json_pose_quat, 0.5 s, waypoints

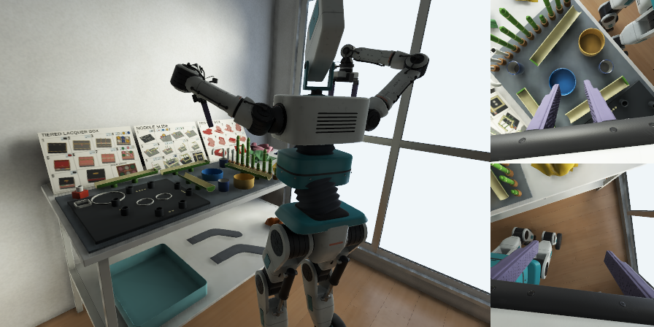R 300 -322 1225, 0 0 -100, 0 -100 0, 128. L 477 325 1116, -4 -29 -96, -99 13 0, 46. Base. Camera -771 600 1285, 90 -34 -28, -34 -94 3
{"right": {"position": [0.300, -0.322, 1.225], "rotation": [0.000, -1.000, 0.001, 0.000], "gripper": 0.128}, "left": {"position": [0.477, 0.325, 1.116], "rotation": [0.109, 0.651, -0.745, 0.097], "gripper": 0.046}, "base": [0.000, 0.000, 0.000]}

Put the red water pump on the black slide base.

{"right": {"position": [0.300, -0.323, 1.225]}, "left": {"position": [0.470, 0.439, 1.080], "rotation": [0.107, 0.829, -0.522, 0.172]}}
